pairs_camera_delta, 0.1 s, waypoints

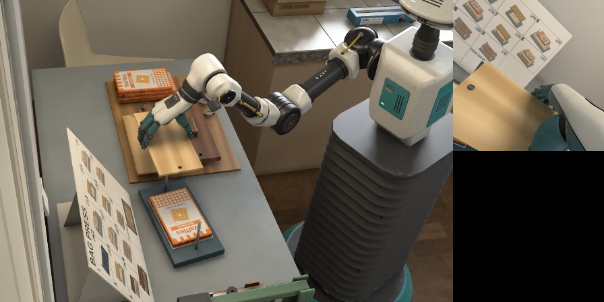R -157 -28 1617, -10 73 67, -93 17 -33, 96, tips 15 -17 121, 21 112 121, 4 110 123, -13 110 120, -28 103 103. Base. Camera 1251, 12 -74 -67

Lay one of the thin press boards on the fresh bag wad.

position x=+35 y=+66 z=-67 rotation rx=-0.3 ry=-0.4 rz=-0.2 grip=-1 thumb thumb_x=-1 thumb_y=+4 thumb_z=+1 index index_x=-1 index_y=-6 index_z=+2 middle middle_x=+0 middle_y=-1 middle_z=+0 ring ring_x=+0 ring_y=-3 ring_z=+1 little little_x=+0 little_y=+0 little_z=+0 | base forward=+0 left=+0 turn_left=+0.0
